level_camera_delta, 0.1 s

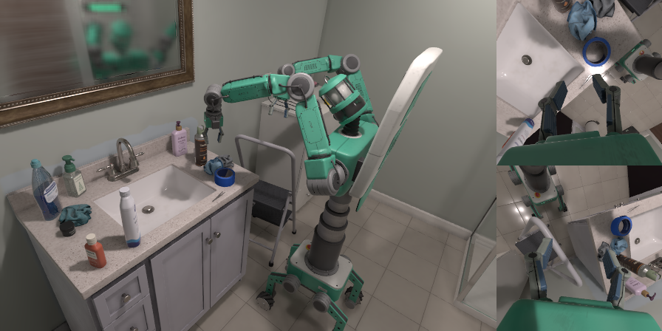R 196 575 1430, -10 92 -39, -90 -24 -35, 82. L -113 611 1174, -3 99 15, 95 -2 32, 44. Base. Camera 1742, 4 53 85, 100 -7 0

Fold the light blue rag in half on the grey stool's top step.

R495506504489514500494 L492505538505516503496 B500500500
